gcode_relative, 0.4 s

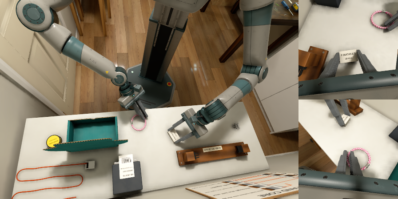R 524 40 19, 31 63 -71, 90 -44 0, 11. L 571 218 21, 37 -35 -86, -69 -73 0, 59. Base. Camera 780 21 782, -43 2 -90, -27 95 15

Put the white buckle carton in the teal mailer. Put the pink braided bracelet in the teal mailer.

T1 G91 G1 X0.2 Y-0.5 Z6.1 A0.0 B0.0 C0.0 S0.0
T2 G91 G1 X-1.4 Y1.0 Z6.5 A0.0 B0.0 C0.0 S50.0
